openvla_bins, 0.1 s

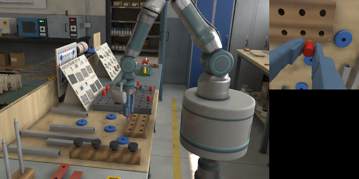R -38 118 1254, -2 95 30, -39 27 -88, 22. Base. Camera 598, 2 -95 -31

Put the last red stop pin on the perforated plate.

121 121 147 128 128 128 35 128 128 128
